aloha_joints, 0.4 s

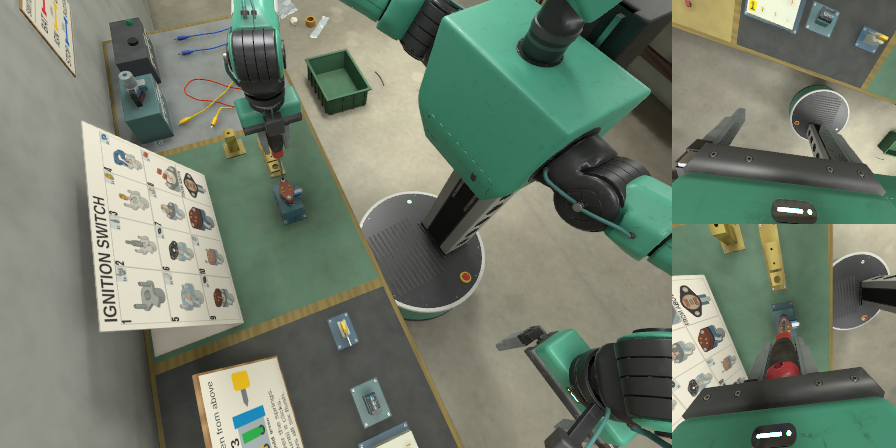R joints 119 42 -105 113 112 -87 165, 505 -169 212, 0 0 -100, -99 13 0, 32. L joints 9 105 14 126 116 -99 39, 372 423 255, 0 0 -100, 0 -100 0, 110. Torso joints 578. Base. Camera 631 279 765, -24 -37 -90, -87 49 3
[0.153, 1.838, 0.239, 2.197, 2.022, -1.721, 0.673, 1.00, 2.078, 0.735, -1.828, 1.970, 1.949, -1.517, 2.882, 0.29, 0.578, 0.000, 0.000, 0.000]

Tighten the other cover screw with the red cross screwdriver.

[0.155, 1.836, 0.237, 2.198, 2.020, -1.721, 0.674, 1.00, 2.067, 0.738, -1.798, 1.965, 1.950, -1.543, 2.565, 0.07, 0.579, 0.000, 0.000, 0.000]
